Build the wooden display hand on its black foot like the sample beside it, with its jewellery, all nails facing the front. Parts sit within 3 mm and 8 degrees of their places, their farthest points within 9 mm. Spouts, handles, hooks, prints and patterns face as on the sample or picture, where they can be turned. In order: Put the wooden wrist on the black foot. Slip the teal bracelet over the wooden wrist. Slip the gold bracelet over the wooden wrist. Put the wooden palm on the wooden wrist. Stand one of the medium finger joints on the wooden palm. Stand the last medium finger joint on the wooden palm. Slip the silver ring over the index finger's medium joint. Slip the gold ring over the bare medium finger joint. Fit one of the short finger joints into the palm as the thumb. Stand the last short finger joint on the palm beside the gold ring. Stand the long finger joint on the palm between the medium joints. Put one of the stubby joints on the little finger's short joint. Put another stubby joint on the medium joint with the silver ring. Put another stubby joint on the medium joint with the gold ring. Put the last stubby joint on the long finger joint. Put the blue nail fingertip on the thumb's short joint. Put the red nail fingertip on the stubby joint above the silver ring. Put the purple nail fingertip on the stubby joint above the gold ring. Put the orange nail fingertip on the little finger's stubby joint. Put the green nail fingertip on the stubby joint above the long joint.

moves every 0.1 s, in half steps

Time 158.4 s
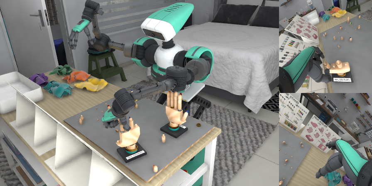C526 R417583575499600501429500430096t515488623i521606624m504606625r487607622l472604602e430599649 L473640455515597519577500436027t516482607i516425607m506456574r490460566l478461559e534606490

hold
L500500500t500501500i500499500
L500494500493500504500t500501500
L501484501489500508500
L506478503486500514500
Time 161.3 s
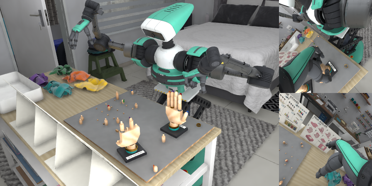C526 R417583575499600501429500430096t515488623i521606624m504606625r487607622l472604602e430599648 L561628501500600499547499412028t516483607i516424607m506456574r490460566l478461560e637618508

L529604530501512499500e536524560
L517610517501510499500
L507612507500510500500
L503610500500512500500
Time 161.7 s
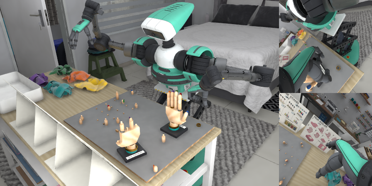C526 R417583576499600501429500430096t515488623i521606624m504606625r487607622l472604602e430599649 L565650505500600500541500409028t516483607i516424607m506456574r490460566l478461560e642621519

L501602499500512500500e506498506
L500588500500508500500
L500566500499506501500
L501544501
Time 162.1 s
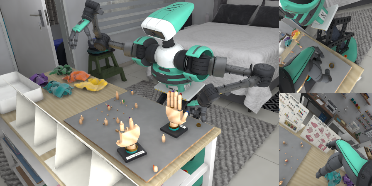C526 R417583575499600501429500430096t515488623i521606624m504606625r487607622l472604602e430599649 L565668505500600500534500406028t516483607i516424607m506456574r490460566l478461560e643619519

L500522500
L500510500
hold
hold
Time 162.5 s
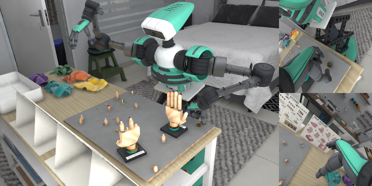C526 R417583576499600501429500430096t515488623i521606624m504606625r487607622l472604602e430599649 L565671505500600500534500406028t516483607i516424607m506456574r490460566l478461560e643619519

L500502500
hold
L500506500t501495500i501504500
L500518500i501505500
L500528500i500505500
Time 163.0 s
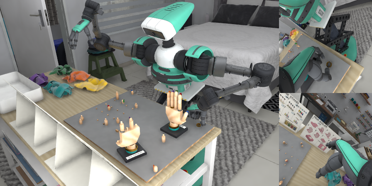C526 R417583576499600501429500430096t515488623i521606624m504606625r487607622l472604602e430599649 L565673505500600500534500406022t517479607i517428607m506456574r490460566l478461560e643619519

L501530499t500498500i500505501
L501528499i500505501e500504500
L500522500t500499500i501505500e500504500
L499514501t501497500i501506500e501502501
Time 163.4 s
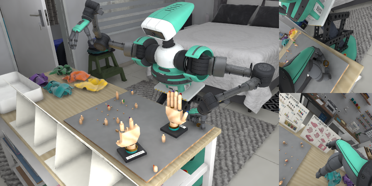C526 R417583576499600501429500430096t515488623i521606624m504606625r487607622l472604602e430599649 L565678505500600500534500406017t517477607i517434608m506456574r490460566l478461560e642619519

Lt501496500i501506500e501500501
L500502500t500496500i500505500
Lt500496500i500506500
Lt500501499i500501499
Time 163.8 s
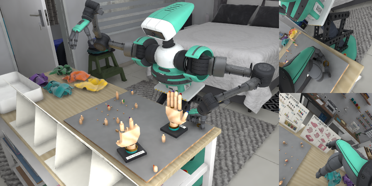C526 R417583576499600501429500430096t515488623i521606624m504606625r487607622l472604602e430599649 L565678505500600500534500406010t517473607i518439609m506456574r490460566l478461560e642619518

Lt500498499i501503498m500500499r500500499l500500499
Lt500497498i501504497m500500497r500500497l501500497
Lt500496498
Lt500496499i500505498m500500497r500500497l501499497
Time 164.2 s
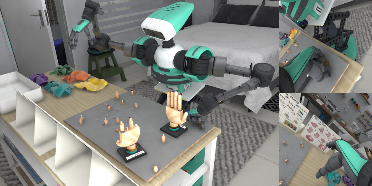C526 R417583575499600501429500430096t515488623i521606624m504606625r487607622l472604602e430599649 L565678505500600500534500406009t517472606i518439608m506456571r490460563l479461557e642619518

L500494500500498500500t500497499i501505498m500500497r500500497
L500472500500492500500m500500497l500500498
L500446500500482500500m500500497r500500497l500500498
L499428499500472500500e512512533
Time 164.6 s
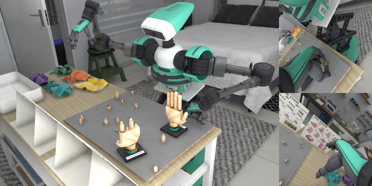C526 R417583575499600501429500430096t515488623i521606624m504606625r487607622l472604602e430599649 L565670505500600499542499409009t518471607i518439609m506456568r490460560l479460554e643619521

L497418500500464500500m500500497r500499498l500499498e512514535
L497416500503462500500e510516530
L494416497503460500500e504512518
L492416494500460500500m500499499r500499499
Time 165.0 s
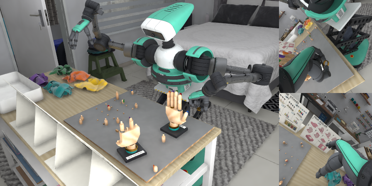C526 R417583576499600501429500430096t515488623i521606624m504606625r487607622l472604602e430599649 L564653504500600500565500424009t518471607i518439609m506456565r490459559l478459553e645622527

L487416493500460500500
L483416491500460500500
L479418487503460500500
L473420484501460501500e486490463
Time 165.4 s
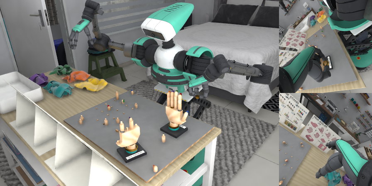C526 R417583576499600501429500430096t515488623i521606624m504606625r487607622l472604602e430599648 L561635502500600500584500446009t518471607i518439609m506455564r490458558l478459553e645621526

L468422481501460501500e481486452
L462426479500460500500e479484445
L459428476500462500500
L455436474500462500500
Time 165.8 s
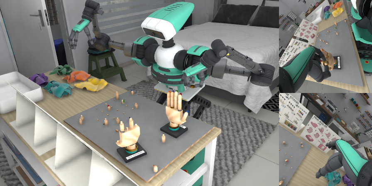C526 R417583576499600501429500430096t515488623i521606624m504606625r487607622l472604602e430599649 L553619498500600500596500471009t518471607i518439609m506455564r490458558l478459553e641618515

L448440470501460501500
L441446466501460501500
L439450464500460500500
L437456464500462500500
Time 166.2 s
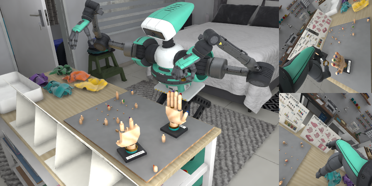C526 R417583575499600501429500430096t515488623i521606624m504606625r487607622l472604602e430599649 L541607491500600501600500500009t518471607i518439609m506455564r490458558l478459553e632611502

L435462463499462501500
L432470460499460501500
L431474458500460500500
L428480458500460500500
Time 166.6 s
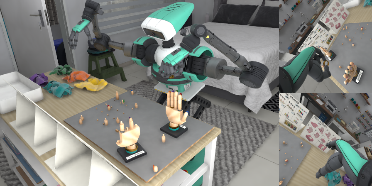C526 R417583575499600501429500430096t515488623i521606624m504606625r487607622l472604602e430599649 L527600482500600501596500527009t518471607i518439609m506455564r490458558l478459553e618606490

L427484457499460499500
L427488457499460499500
L427492457497462500500
L425498456497462500500
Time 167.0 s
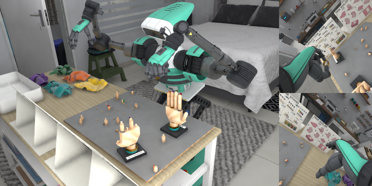C526 R417583575499600501429500430096t515488623i521606624m504606625r487607622l472604602e430599649 L511597474500600501585500553009t518471607i518439609m506455564r490458558l478459553e602602482

Re500496494 L425504456497460500500e427474482
L428512456499460499500
L431524458499460499500
L435538460500460500500
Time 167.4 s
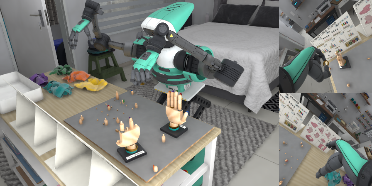C526 R417583576499600501429500430096t515488623i521606624m504606625r487607622l472604602e430599649 L496600465500600502566499575009t518471607i518439609m506455564r490458558l478459553e586598479

L442552464499460501500
L452566471497460500500
L462578479499460499500e463508497
L475584486499462499500e472512497
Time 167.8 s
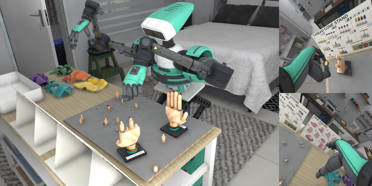C526 R417583576499600501429500430096t515488623i521606624m504606625r487607622l472604602e430599649 L486613459500600501542499591009t518471607i518439609m506455564r490458558l478459553e577599478

L485584490500462500500e480516497
L493580496500464500500e483518497
L499570499500470500500e487514498
L500556500500480500500
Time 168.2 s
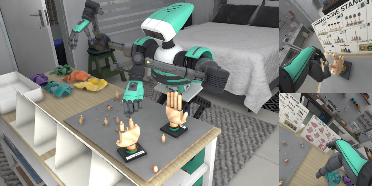C526 R417583575499600501429500430096t515488623i521606624m504606625r487607622l472604602e429600648 L485629458499600501520499598009t518471607i518439609m506455564r490458558l478459553e573603477

L499536501500490500500
L501524501
L501512501
hold
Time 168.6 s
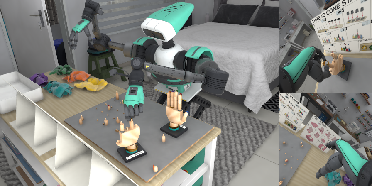C526 R417583575499600501429500430096t515488623i521606624m504606625r487607622l472604602e430599649 L485633458499600501517499599009t518471607i518439609m506455564r490458558l478459553e573605477

hold
L507506501501500513500
L510512501503500525500
L511516500505498528500
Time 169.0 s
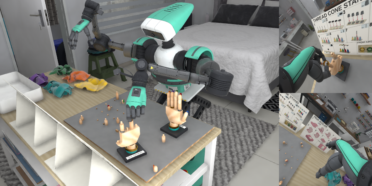C526 R416583576499600501429500430096t515488623i521606624m504606625r487607622l472604602e430599649 L485634458491600502517500599009t518471607i518439609m506455564r490458558l478459553e578607477

L508518500504500521500
L503516500501500513500
L499514501
L496510501
